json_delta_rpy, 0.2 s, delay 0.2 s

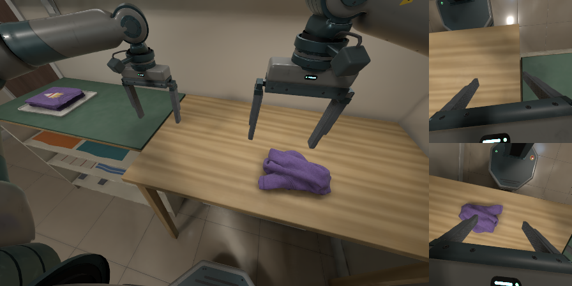R 435 -81 221, 0 0 -100, 0 100 0, 128. L 538 299 154, 0 0 -100, 0 100 0, 128. Base. Head 12 45. Camera 135 16 478, 69 15 -71, 21 -98 0

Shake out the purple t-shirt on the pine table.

{"right": {"position": {"x": 0.0, "y": -0.4, "z": 0.0}}, "base": {"forward": 0.0, "left": -27.9, "turn_left": 0.0}}
